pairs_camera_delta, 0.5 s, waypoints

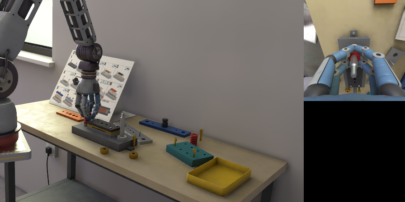R -256 55 1446, -6 97 24, 62 -15 77, 0, tips 19 -6 146, 18 8 146, -18 7 147, -18 -8 147. Camera 1308, 8 -97 -25

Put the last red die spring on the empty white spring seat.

position x=+1 y=-17 z=-5 grip=+32 thumb thumb_x=-1 thumb_y=-19 thumb_z=+0 index index_x=+0 index_y=+16 index_z=+0 middle middle_x=+0 middle_y=+17 middle_z=-1 ring ring_x=+0 ring_y=-17 ring_z=+0
